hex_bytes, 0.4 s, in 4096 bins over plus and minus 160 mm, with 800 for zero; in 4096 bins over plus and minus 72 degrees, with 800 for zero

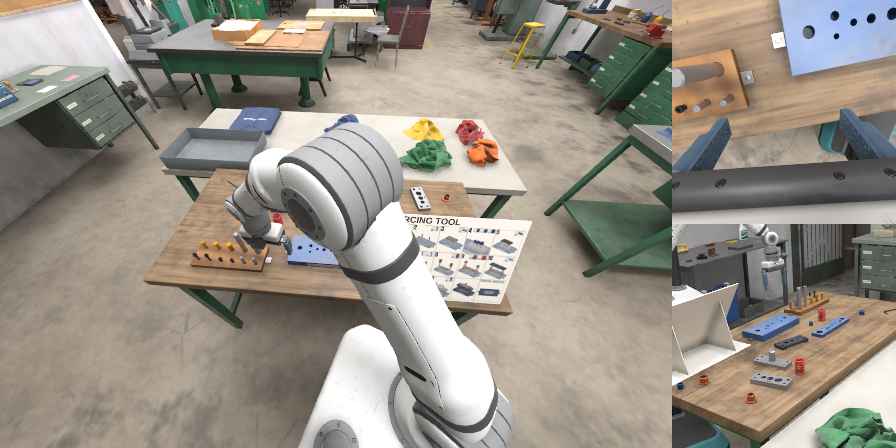R -204 603 380, 3 100 9, 98 -1 -20, 110. Base. Camera 766, 0 79 62, 100 0 0

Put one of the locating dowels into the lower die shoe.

7DD46AAA180683177F000800800800
